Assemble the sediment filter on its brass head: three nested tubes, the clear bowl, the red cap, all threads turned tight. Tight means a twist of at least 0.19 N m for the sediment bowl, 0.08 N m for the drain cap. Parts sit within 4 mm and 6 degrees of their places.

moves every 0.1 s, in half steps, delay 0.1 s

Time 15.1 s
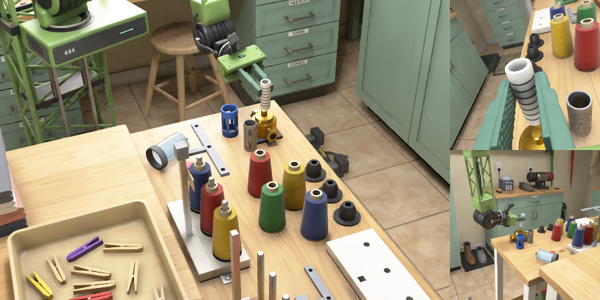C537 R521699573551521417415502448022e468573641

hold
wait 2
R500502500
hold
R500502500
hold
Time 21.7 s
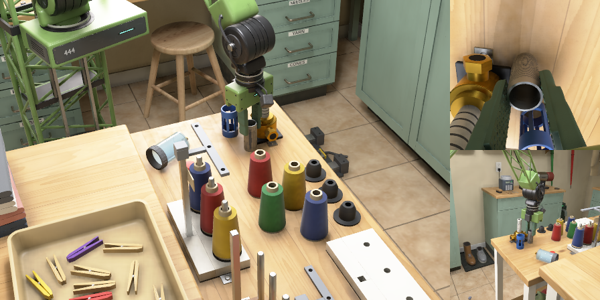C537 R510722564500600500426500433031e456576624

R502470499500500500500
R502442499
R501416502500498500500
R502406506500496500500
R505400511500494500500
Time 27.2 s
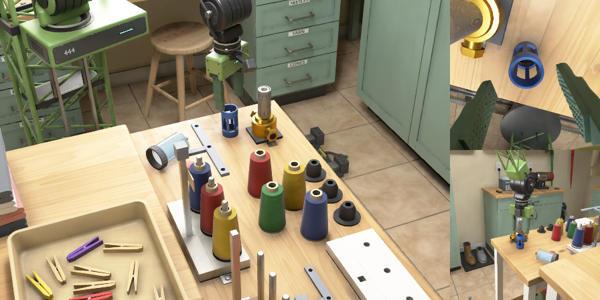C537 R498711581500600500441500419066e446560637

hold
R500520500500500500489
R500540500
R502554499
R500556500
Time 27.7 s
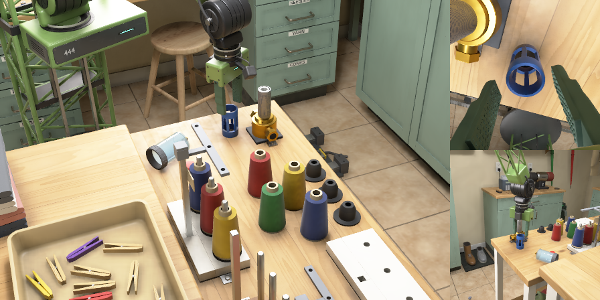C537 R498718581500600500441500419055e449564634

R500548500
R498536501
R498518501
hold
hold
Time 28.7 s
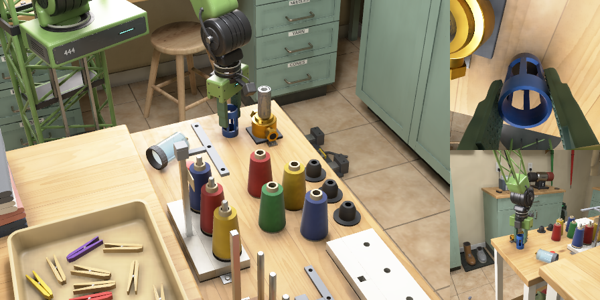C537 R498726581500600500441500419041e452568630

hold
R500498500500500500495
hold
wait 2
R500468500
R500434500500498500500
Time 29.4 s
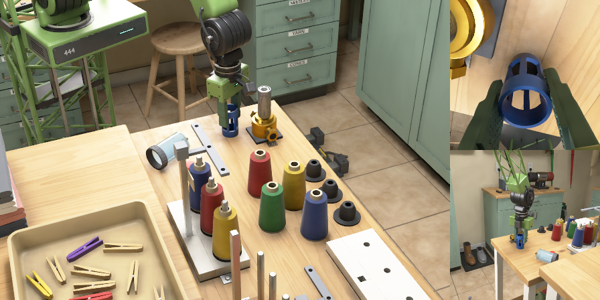C537 R498725581500600500441500419041e451567631

R501404502500496500500
R504398500500496500500
R513392499500496500500
R525396498500496500500
R555420492501496502500
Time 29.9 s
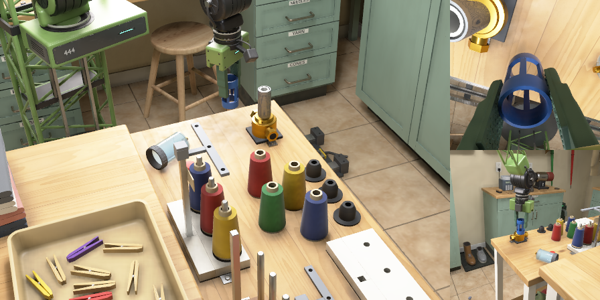C537 R500699581500600500444500417041e442554643

R579446491501496502500
R588482492500496500500
R575504493499496498500
R545510494
hold
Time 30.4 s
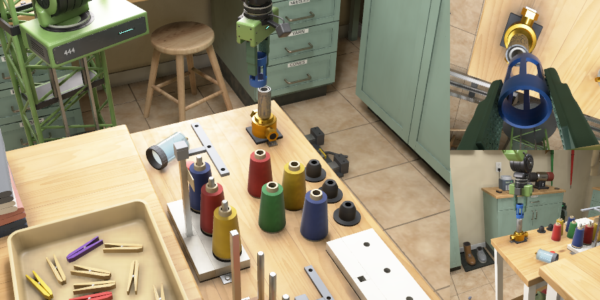C537 R519690579500600500447500415041e451559643

hold
hold
R500502500
hold
R500506500
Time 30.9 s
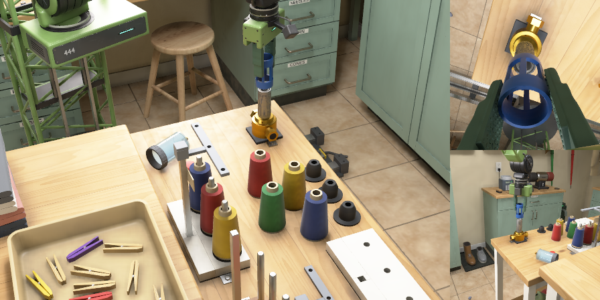C537 R519690579500600500447500415041e451559643

R498514501
R499522503
R500526500
R500536500
R500550500
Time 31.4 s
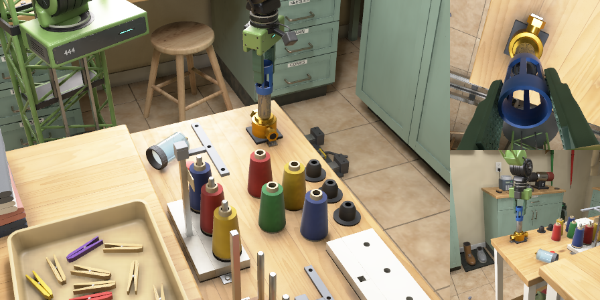C537 R519695579500600500447500415041e452560642

R500560500
R500562500
R500552500
R500538500
R500524500
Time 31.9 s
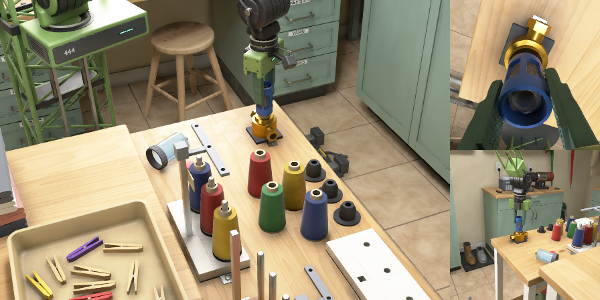C537 R519710579500600500447500415041e457567637

hold
hold
hold
R500502500500500500513
hold
hold
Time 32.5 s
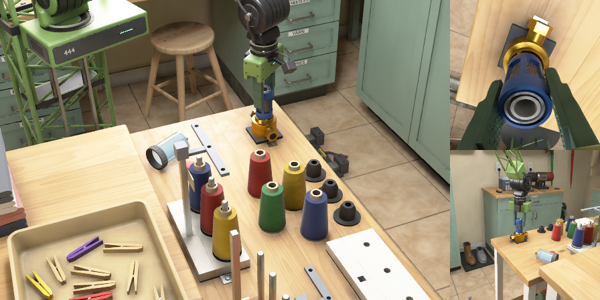C537 R519712579500600500447500415050e458568636

hold
R500482500499500498500
R502450499496500495500
R498432496490492497500
R496440495487480505500
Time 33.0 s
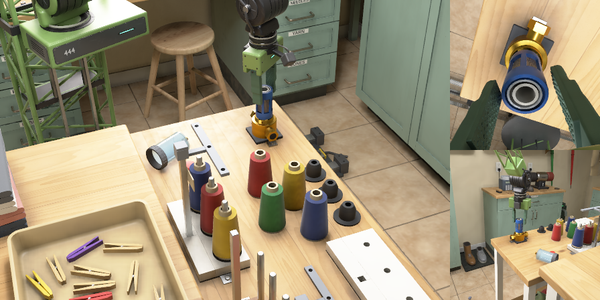C537 R519703579502600497449498414054e455563640

R490458491486472512515
R478468489486470514500
R467478488488470518500
R459490484489470522500
R451500481490472523500
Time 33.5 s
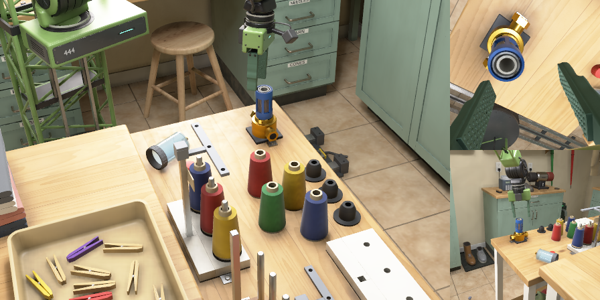C537 R512696576490598484475482405069e453559645

R444506480491472525500
R441508479491474525500
R441508479493474525500
R440508479494474526500
R442506481494474526500
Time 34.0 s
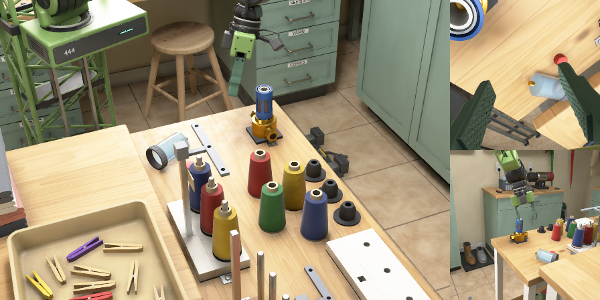C537 R496697570474592472505473404069e452559644

R444508480496474528500
R441506479496474528500
R443508478496474528500
R444508480496474528500
R449510480498474527500
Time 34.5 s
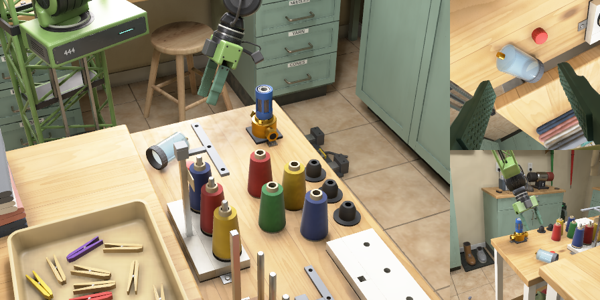C537 R481700564460583460536474410069e451560642

R449512482498474527500
R452514483501474528500
R456520483501474528500
R459522484501474528500
R462526486502474527500
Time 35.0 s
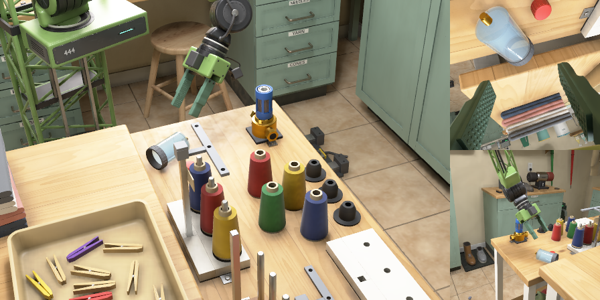C537 R468704559452572449562487423069e452563638

R466528486504476524500
R471526488503480523500
R480520493502486516500
R492510497
hold
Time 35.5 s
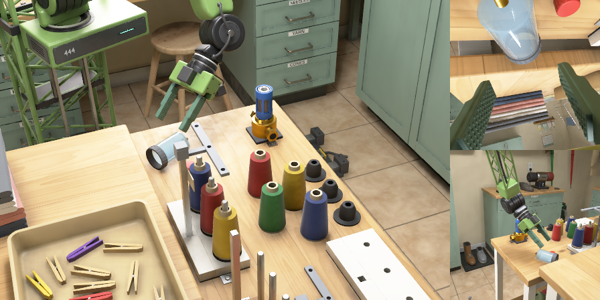C537 R462710556449565443574500433069e455568633

hold
R500500500
R497512497
R492536492500498500500
R488560487
R485578485
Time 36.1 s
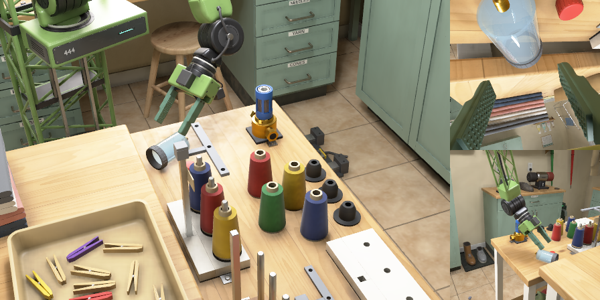C537 R461713556449565443575500434069e456570631

R487576484
R488560487
R491536493
hold
R500504500
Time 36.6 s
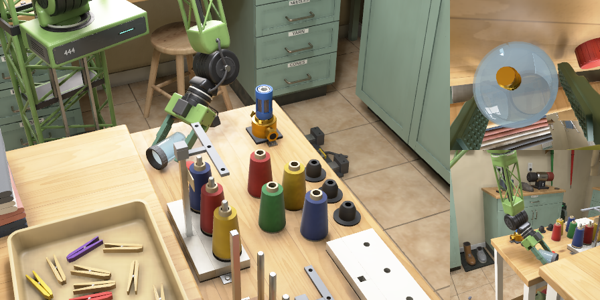C537 R458730552449565443575500434069e460582621

hold
R500500500500500500460
R500500500500500500460
R500500500500500500460
R500500500500500500460
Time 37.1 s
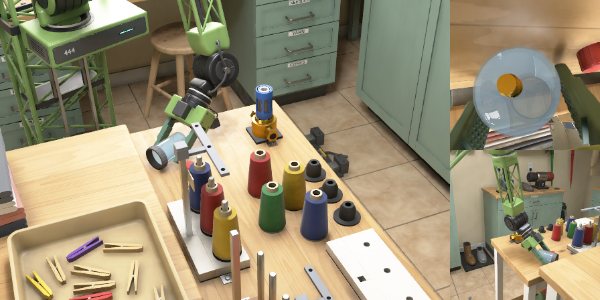C537 R458730552449565443575500434057e460582621

R500500500500500500490
R500500500500500500490
R500500500500500500490
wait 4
R500468500
R503434501501500502500
R507408506508502508500
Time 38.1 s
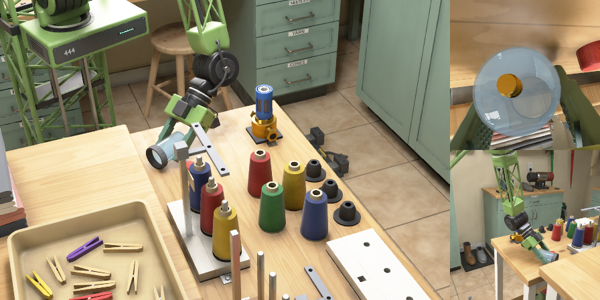C537 R458726552449564443575500434054e458577624

R515406509514502514500
R521412513522504517500
R524426516528506516500
R529442518534504514500
R530448520536502509500
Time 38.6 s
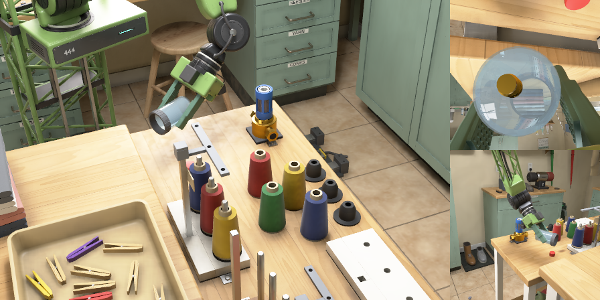C537 R463703555439567457571522434054e454568633

R533454521536500504500
R534464520538500502500
R537472522536498498500
R538478519537496496500
R539480521536496494500
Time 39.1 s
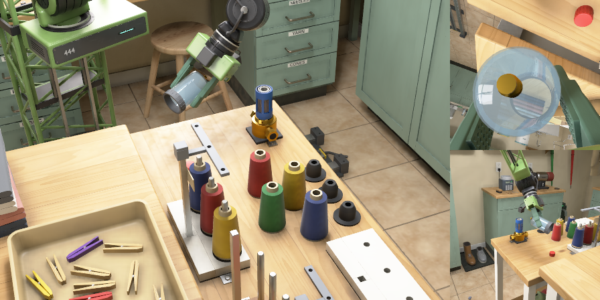C537 R472693562438576481571545446054e453566634

R541484520536494492500
R541486520535492490500
R541490520536492487500
R541492520533492486500
R541490520533492484500
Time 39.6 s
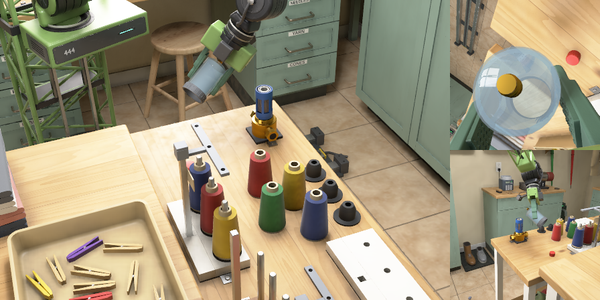C537 R482689567444583502578553466054e453568632

R541490520532490483500
R540492518532490483500
R538492519532488483500
R538494519531488481500
R538494519528488480500
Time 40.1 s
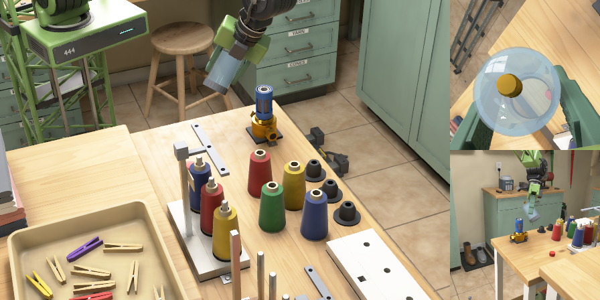C537 R495686573457587525589546492054e454571629

R540496518528488480500
R540500518528488480500
R540502518528488478500
R541506520528488478500
R543508521526488479500
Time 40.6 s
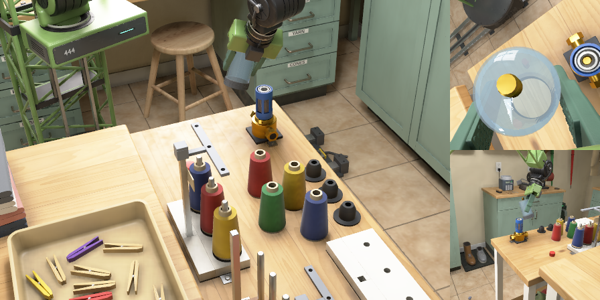C537 R505686578470585543595527513054e457576624

R545512520525486477500
R543512519525486477500
R538514514522490480500
R529510512517494484500
R514504507509496490500
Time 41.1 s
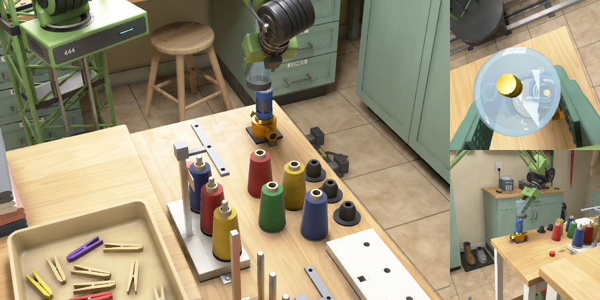C537 R516689583480578559596504528054e461584620

R503500503
hold
hold
R500508500504500500500
R500518500507500501500
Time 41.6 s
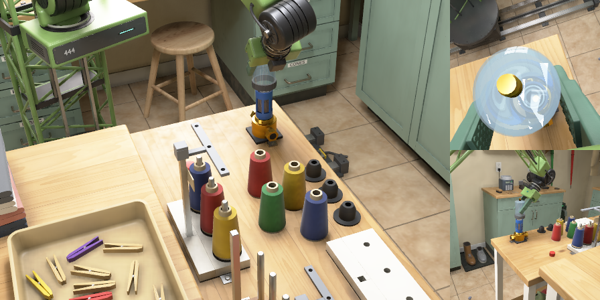C537 R517690584482577561596500529054e461585619

R500528500
R500532500
R500546500
R500562500
R500564500
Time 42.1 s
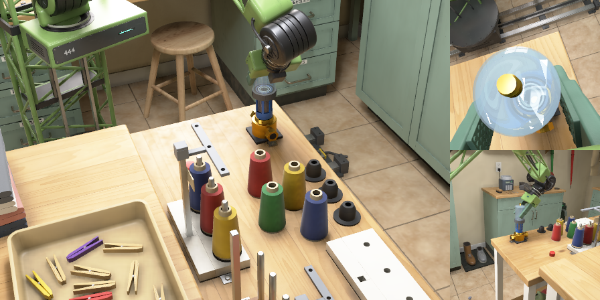C537 R517698584481575563596500529054e463589617

R500558500
R500546500
R500532500
R500516500
hold
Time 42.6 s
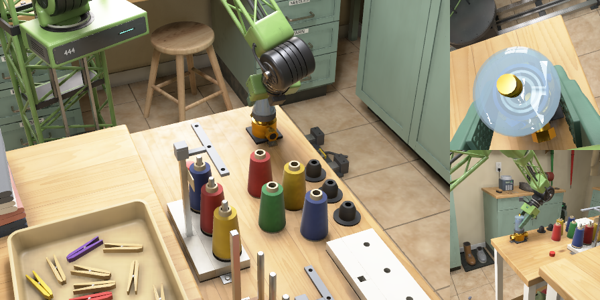C537 R517712584481575563596500529055e466596613

R500504500
hold
R500504500500500500518
hold
hold
hold
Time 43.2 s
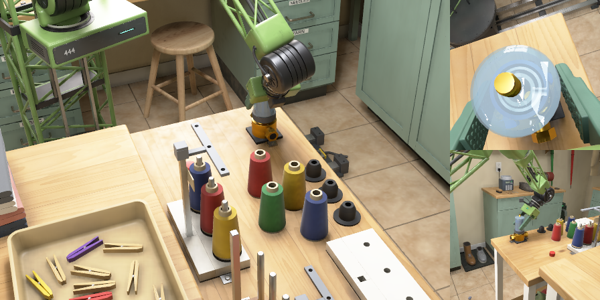C537 R517713584481575563596500529072e467597613

R500498500497500499500
R501500497490500497500
R501498497482500494500
R502496495473500492500
R501496493468500490500
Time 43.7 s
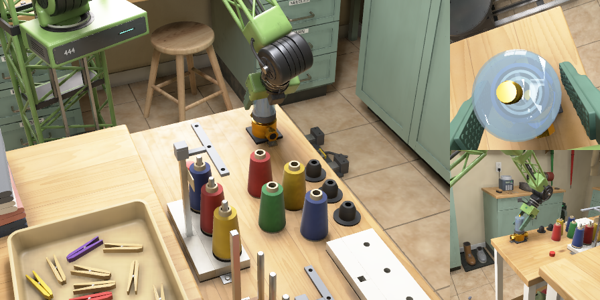C537 R518712583484583553596500529072e465590617

R501494493466500490500
R501494491466500490500
R503494492466500490500
R503494492464500491500
R503494492464500491500
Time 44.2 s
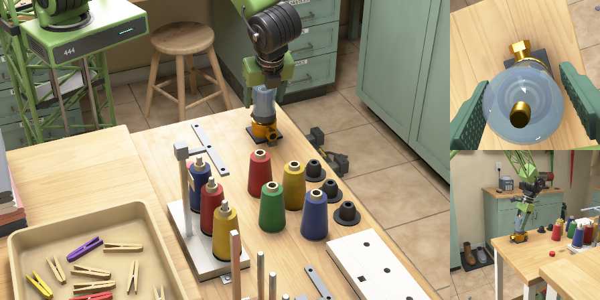C537 R518711581493597525596500529072e460576628

R501492491466500490500
R501492491470500491500
R504492494475500493500
R504494498485500495500
hold
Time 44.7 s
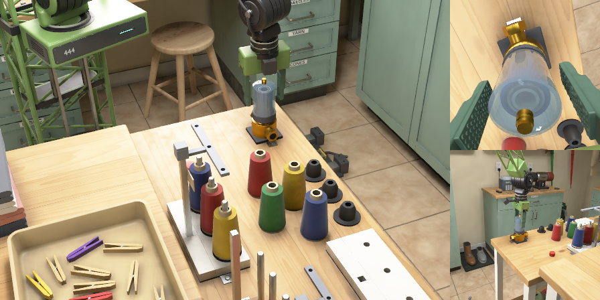C537 R519709579500600501596500529072e457567637

hold
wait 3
R497502499
hold
hold
hold
